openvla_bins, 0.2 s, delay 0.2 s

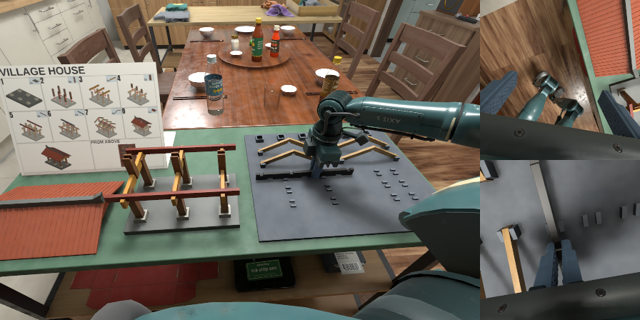R 212 36 649, 0 73 68, 7 68 -73, 7. L -447 74 238, -1 73 68, 48 -60 64, 110. Base. Head -26 43. Camera 494, 0 -73 -68

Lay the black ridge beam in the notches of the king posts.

128 110 110 128 128 128 0 128 128 128 128 128 128 255 128 128 128 128 128
